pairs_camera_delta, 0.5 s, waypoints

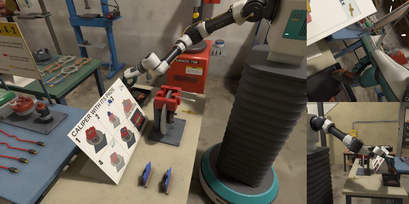R -149 -102 1106, -21 60 77, -97 -5 -22, 0, tips 15 38 124, 24 52 125, 6 54 125, -10 43 56, -22 42 51. Base. Camera 1490, -4 -80 -60

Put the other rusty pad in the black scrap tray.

position x=+2 y=+45 z=+33 rotation rx=+0.1 ry=-0.2 rz=+0.4 grip=-1 thumb thumb_x=+2 thumb_y=+14 thumb_z=-5 index index_x=-3 index_y=-8 index_z=-3 middle middle_x=+0 middle_y=-5 middle_z=-3 ring ring_x=+0 ring_y=-1 ring_z=+0 little little_x=+0 little_y=+0 little_z=+0 | base forward=+0 left=+0 turn_left=+0.0
